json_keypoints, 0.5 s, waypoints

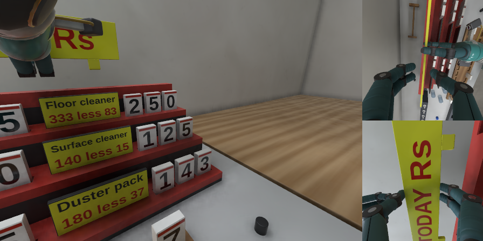R 553 87 264, 97 26 -3, -3 -1 -100, 64, tips 0 -41 145, 12 39 146, -12 40 146. L 551 127 349, 5 2 -100, -96 -27 -5, 29, tips 0 24 145, 12 -22 147, -12 -22 147. Base. Head -21 18. Camera 195 -35 214, 89 -34 -31, -36 -93 0
{"right": {"points": [437.2, 56.3, 267.5, 554.2, 87.6, 306.1, 552.0, 87.0, 222.3], "thumb": [0.0, -41.4, 145.1], "index": [11.5, 39.4, 146.3], "middle": [-11.5, 39.6, 146.5]}, "left": {"points": [544.9, 125.3, 468.4, 527.4, 120.9, 347.3, 574.1, 133.8, 349.8], "thumb": [0.0, 23.6, 145.3], "index": [11.5, -22.1, 146.7], "middle": [-11.5, -22.1, 146.7]}, "base": [0.0, 0.0, 0.000], "head": [-0.367, 0.314]}

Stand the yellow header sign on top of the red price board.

{"right": {"points": [436.6, 58.7, 267.8, 553.5, 89.4, 299.1, 551.7, 88.9, 229.9], "thumb": [0.0, -16.0, 139.4], "index": [11.5, 18.4, 142.4], "middle": [-11.5, 18.5, 142.5]}, "left": {"points": [544.1, 127.1, 468.6, 526.4, 122.3, 347.4, 574.0, 135.4, 350.1], "thumb": [0.0, 23.9, 145.4], "index": [11.5, -22.9, 146.7], "middle": [-11.5, -22.9, 146.7]}, "base": [0.0, -3.9, -0.042]}
